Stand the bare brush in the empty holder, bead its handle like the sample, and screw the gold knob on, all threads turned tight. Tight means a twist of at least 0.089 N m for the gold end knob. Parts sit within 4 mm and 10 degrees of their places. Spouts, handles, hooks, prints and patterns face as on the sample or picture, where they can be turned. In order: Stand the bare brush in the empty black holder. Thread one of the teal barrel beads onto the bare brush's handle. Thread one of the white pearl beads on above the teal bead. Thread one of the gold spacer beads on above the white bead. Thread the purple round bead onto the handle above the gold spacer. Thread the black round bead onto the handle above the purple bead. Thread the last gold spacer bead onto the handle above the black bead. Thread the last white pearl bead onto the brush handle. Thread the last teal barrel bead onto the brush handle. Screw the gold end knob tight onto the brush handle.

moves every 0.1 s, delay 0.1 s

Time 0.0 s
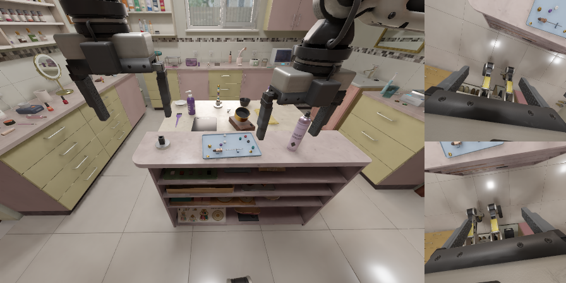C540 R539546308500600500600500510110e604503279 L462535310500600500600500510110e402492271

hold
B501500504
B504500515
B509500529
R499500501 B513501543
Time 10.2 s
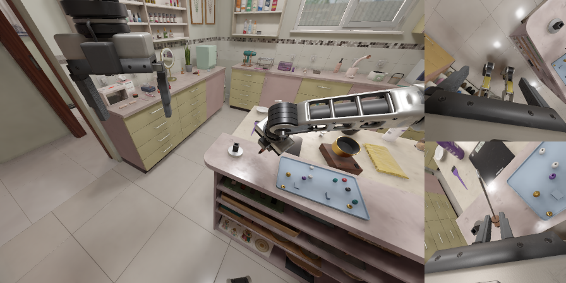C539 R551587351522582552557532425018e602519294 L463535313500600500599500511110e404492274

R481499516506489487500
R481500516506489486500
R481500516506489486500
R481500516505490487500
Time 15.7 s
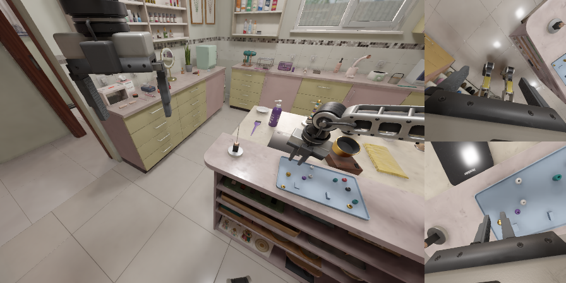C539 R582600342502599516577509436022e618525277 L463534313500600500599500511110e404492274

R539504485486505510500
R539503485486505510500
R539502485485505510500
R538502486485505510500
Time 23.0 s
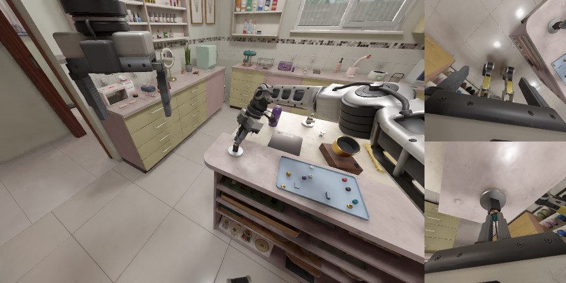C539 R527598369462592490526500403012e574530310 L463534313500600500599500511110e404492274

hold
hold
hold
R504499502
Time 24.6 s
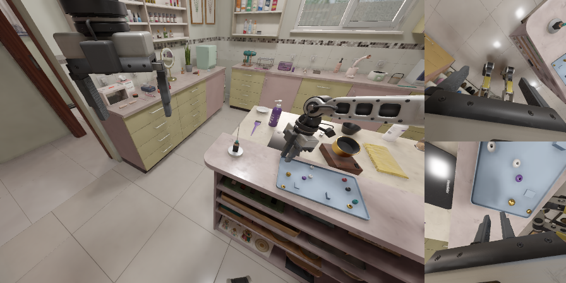C539 R575601346487599498509499400022e610522287 L464534313500600500599500511110e404492274

R542504474501506492500e524510467
R535505478500504493500
R526507485500503495500
R515509491500502497500
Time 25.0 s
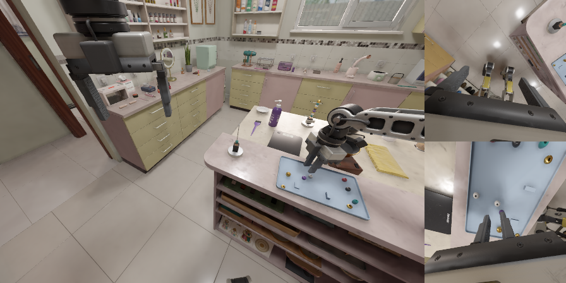C539 R592603335498600500501500400022e620527273 L463534313500600500599500511110e404492274

R507511495
R502509498
hold
hold
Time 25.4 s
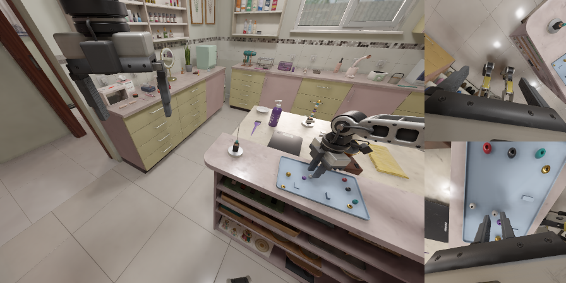C539 R595607333500600500500500400022e622528271 L463534313500600500599500511110e404492274

hold
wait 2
R500506500
R500512500
R500513500
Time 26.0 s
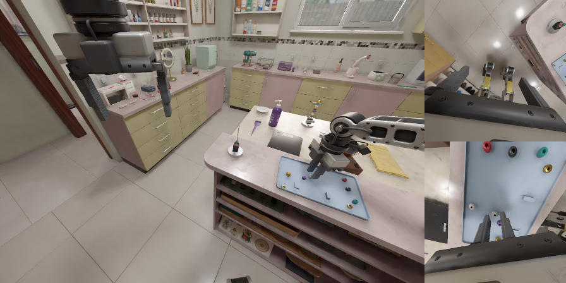C539 R595609333500600500500500400022e621528271 L463534313500600500599500511110e404492274

R500511500
R500506500
hold
hold
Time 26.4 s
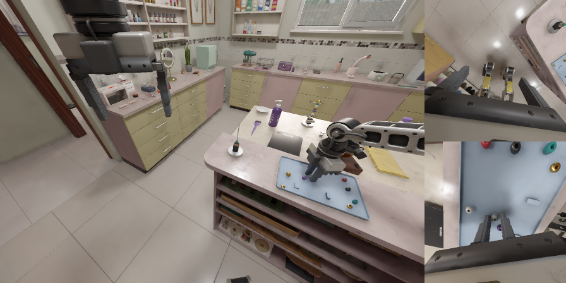C539 R595613333500600500500500400022e621529272 L463534313500600500599500511110e404492274

R500500500500500500488
hold
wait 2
R500499500
R500492500
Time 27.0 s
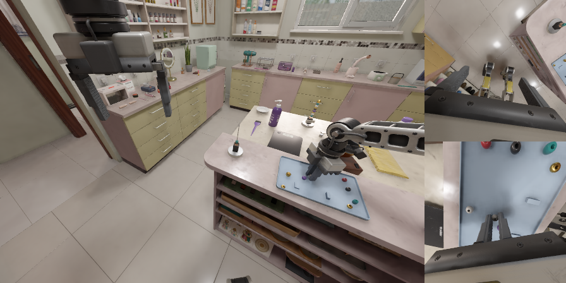C539 R595612333500600500500500400014e621529273 L463534313500600500599500511110e404492274

R498483502
R488475507
R477471512
R467472517
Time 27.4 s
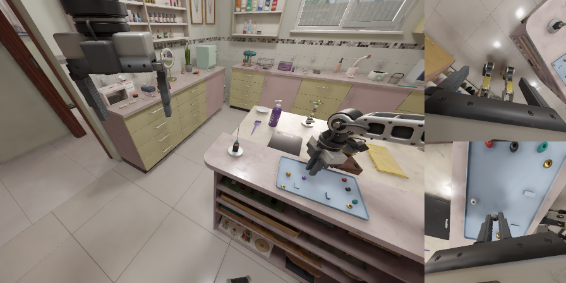C539 R591604336500600500500500400014e621528273 L463534313500600500599500511110e404492274

R462475519e481486527
R461476521e478485528
R461476521e476486527
R460476521
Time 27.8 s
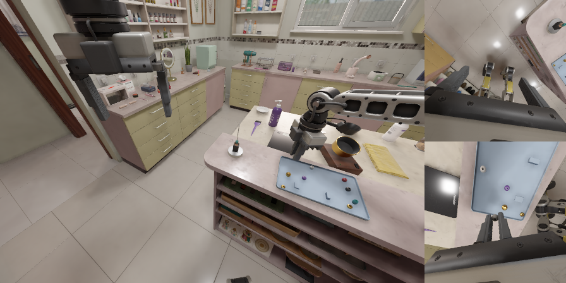C539 R575593344500600500500500400014e613522283 L463534313500600500599500511110e404492274

R460476521
R461477521
R461477521
R461476520501500500500
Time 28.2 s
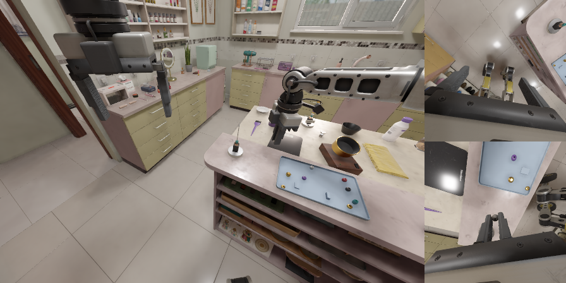C539 R558582353500600500500500400014e601517294 L463534313500600500599500511110e404492274

R461476520
R461478521
R462481520
R467487517
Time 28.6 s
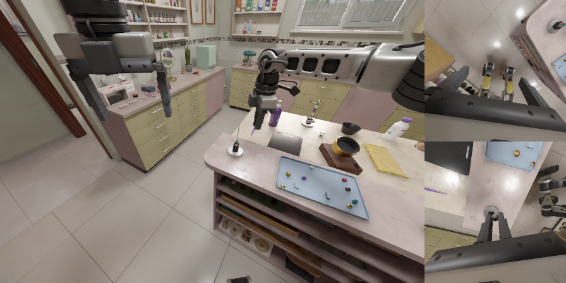C539 R540572363500600500500500400014e585514303 L463534313500600500599500511110e404492274

R472493514
R478498512
R484500509
R492500505
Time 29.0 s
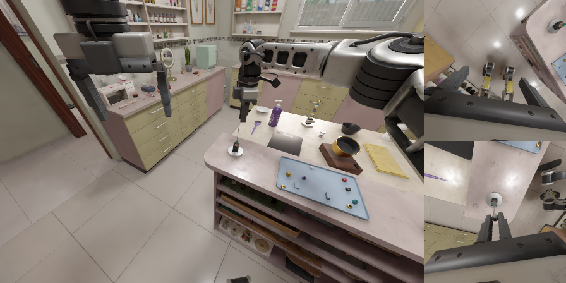C539 R529570368500600500500500400014e570514308 L463534313500600500599500511110e404492274

hold
R500500500
hold
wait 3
R500507501
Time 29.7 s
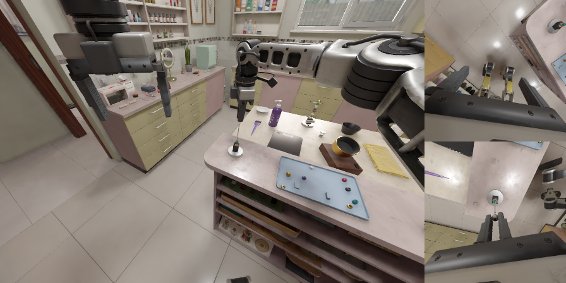C539 R527570369500600500500500400014e567514309 L463534313500600500599500511110e404492274

R500513501
R500513500
R500512500
R500517500e500504501
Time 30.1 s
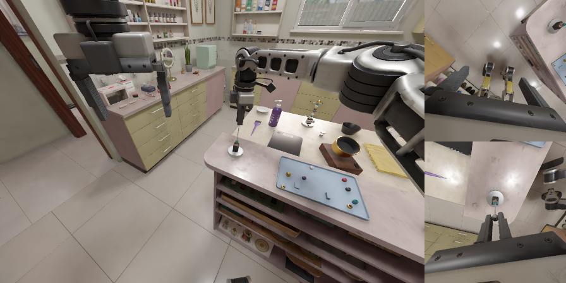C539 R527574369500600500500500400014e567516309 L463534313500600500599500511110e404492274

R500526500
R500534500
R500538500
R500532500
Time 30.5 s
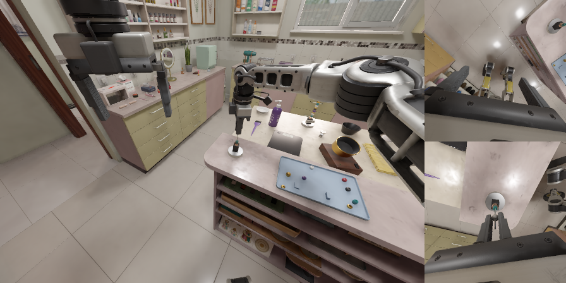C539 R527587369500600500500500400014e568521310 L463534313500600500599500511110e404492274

R500522500
R500511500
R500504500
hold
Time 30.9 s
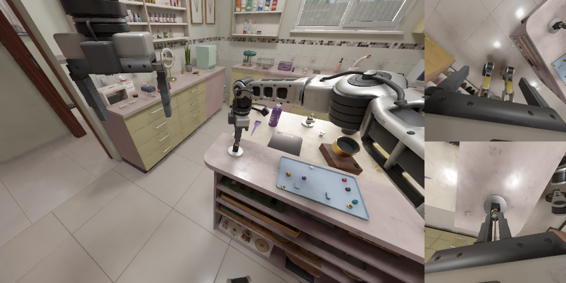C539 R527595369500600500500500400014e567526311 L463534313500600500599500511110e404492274

hold
R500500500499500500510
hold
R500500500500500500500
hold
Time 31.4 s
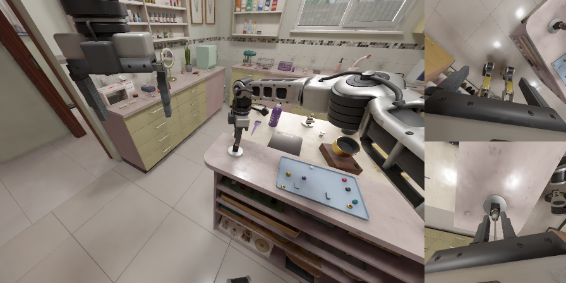C539 R527595369500600500500500400024e567526311 L463534313500600500599500511110e404492274

R505499500
R513497500
R523498495500499500497
R532500486500496500497
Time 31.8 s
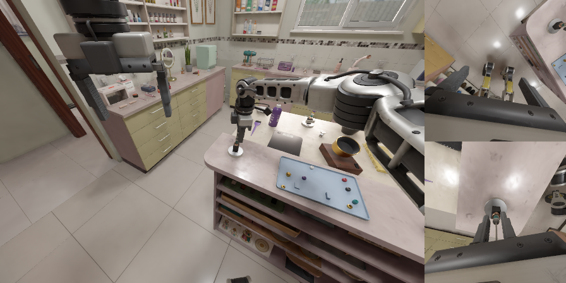C539 R531594369500600500500500400023e569525310 L463534313500600500599500511110e404492274

R538502477500494500500
R539503471500493500500
R539504468500493500500
R539505467499493500500e542494474
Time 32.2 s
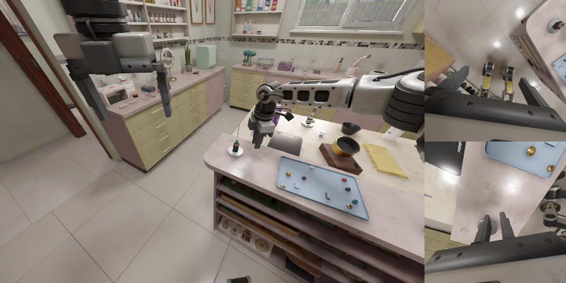C539 R548595358500600501509501400021e587523304 L463534313500600500599500511110e404492274

R539505467499492500500
R539505467499492500500
R539505468500493500500
R539505468500493500500
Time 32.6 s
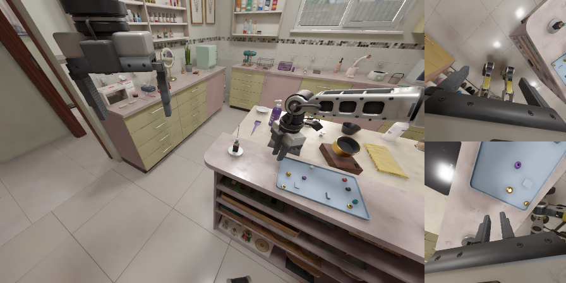C539 R565597344500600500521500402021e606522291 L464534313500600500599500511110e404492274

R539505468499492500500
R539505468499492500500
R539505468499493499500
R539505468500493499500
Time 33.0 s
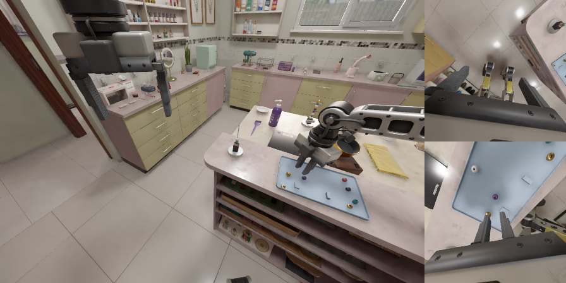C539 R582599330500600500532500405021e620525274 L463534313500600500599500511110e404492274

R539506467500492500500
R539505467499492500500
R538504469499493500500
R536505471500493500500
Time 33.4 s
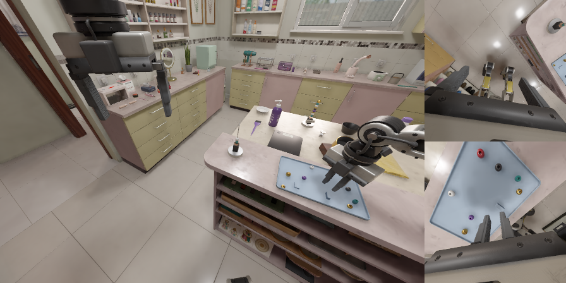C539 R599602315500600500543500410021e628532253 L463534313500600500599500511110e404492274

R529506475500494499500
R520507483500496499500
R512509490
R506511495499499500500
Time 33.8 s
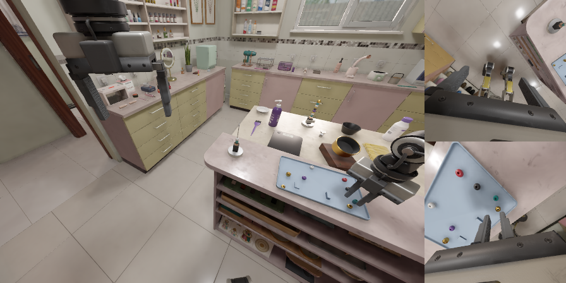C539 R610604306500600501550501413021e629537238 L463534313500600500599500511110e404492274

R503509499
R501504500
hold
hold
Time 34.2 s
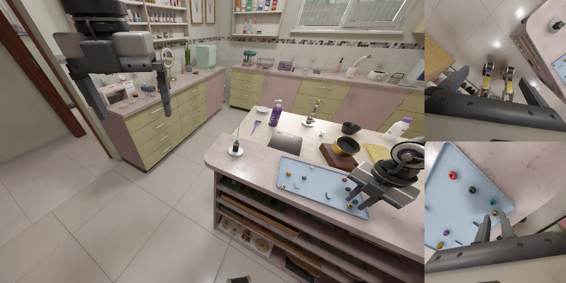C539 R611607305500600500551500414021e629537237 L463534313500600500599500511110e404492274

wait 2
R500506500
R500512500
R500513500
R500510500
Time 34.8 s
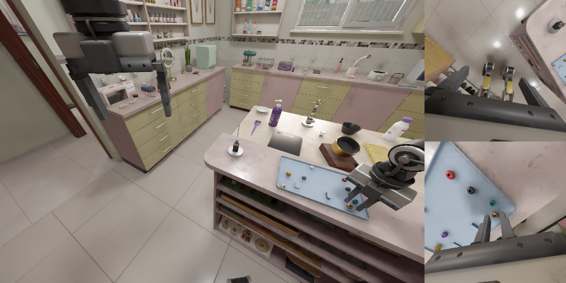C539 R611610305500600500550500414021e629537238 L463534313500600500599500511110e404492274

R500506500
hold
hold
R500500499500500500488
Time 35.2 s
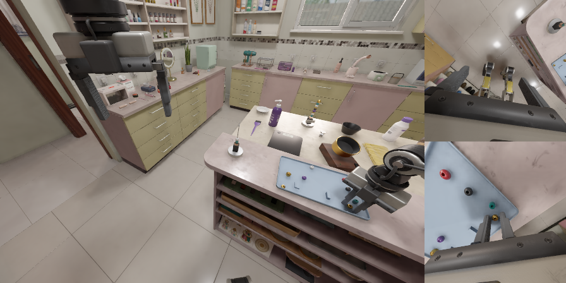C539 R611613305500600500550500414021e629536238 L463534313500600500599500511110e404492274

hold
R500500500
hold
R500498500
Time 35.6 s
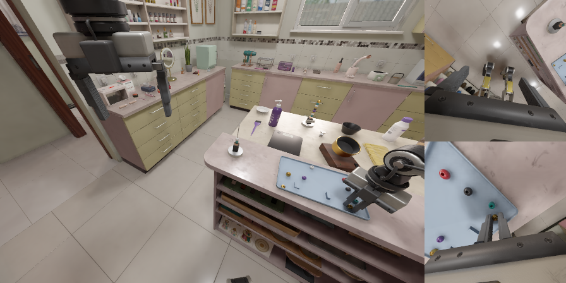C539 R611613305500600500550500414013e629536238 L463534313500600500599500511110e404492274

R499491500
R497482503
R487476511500501500500
R475475519500503500500
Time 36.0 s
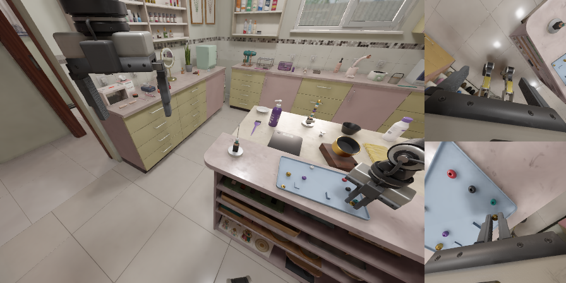C539 R610607306500600500550500413013e629536238 L463534313500600500599500511110e404492274

R467477525500503500500
R463480528500503500500
R461482530500504500500
R461482530500504500500
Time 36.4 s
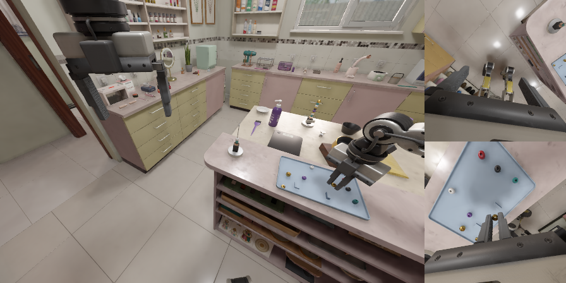C539 R595598317500600500546500411013e628532251 L463534313500600500599500511110e404492274

R461482530500503500500e484481543
R461482530501503501500
R461481530501504501500
R461482529500504500500
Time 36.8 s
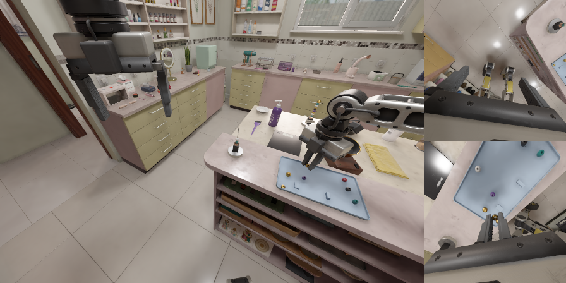C539 R578590330500600500541500409013e622525271 L463534313500600500599500511110e404492274

R461482530500503500500
R461482530500503500500
R461482529501503500500
R461482529501503500500
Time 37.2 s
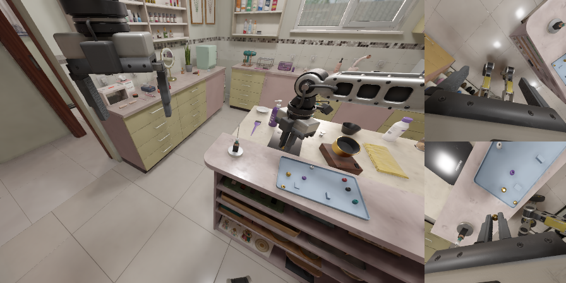C539 R561582343500600499536499407013e609519287 L463534313500600500599500511110e404492274

R461482530500504500500e461489528
R462482530500504500500e458490526
R462482530501503500500e457492522
R463485528501503500500e455495520
